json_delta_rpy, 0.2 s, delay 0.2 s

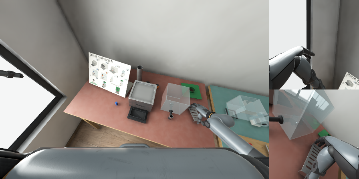R 391 -477 25, 5 0 -100, 99 9 5, 96, tips 17 -22 117, 30 114 118, 6 115 120, -19 116 116. L 374 460 534, 75 -7 -66, -42 -82 -38, 96, tips 17 13 122, 29 -106 123, 6 -107 125, -18 -107 121. Base. Head 0 55. Camera 122 0 750, 57 0 -82, 0 -100 0

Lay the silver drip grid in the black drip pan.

{"right": {"position": {"x": 2.4, "y": 0.1, "z": 0.3}}}
